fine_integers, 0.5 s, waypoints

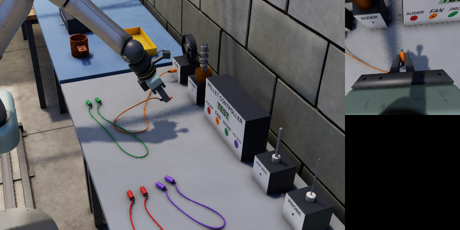R 642 -172 104, 50 0 -87, 0 -100 0, 14. Base. Camera 188 -1432 925, 30 78 -56, 94 -35 1
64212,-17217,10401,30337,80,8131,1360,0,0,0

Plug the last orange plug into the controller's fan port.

64238,-17278,10384,30414,289,8013,0,8,-10866,15
